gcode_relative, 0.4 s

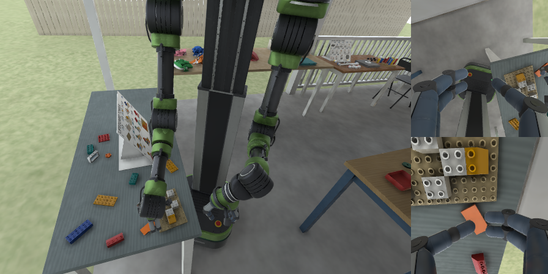R 488 -151 43, 3 2 -100, 76 65 4, 13, tips 0 -14 126, 12 15 129, -12 15 129. L 485 116 221, 0 0 -100, 18 -98 0, 37, tips 0 28 145, 12 -27 147, -12 -27 147. Base. Camera 844 95 879, -75 -13 -65, -23 97 8

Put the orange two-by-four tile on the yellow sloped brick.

T1 G91 G1 X4.7 Y8.4 Z-1.5 A1.1 B-1.1 C-27.1 S5.8
T1 M100 (thumb) 0.0 3.5 2.8
T1 M100 (index) 0.0 -3.4 2.1
T1 M100 (middle) 0.0 -2.1 2.3
T2 G91 G1 X0.0 Y0.0 Z0.0 A0.0 B0.0 C0.0 S37.3
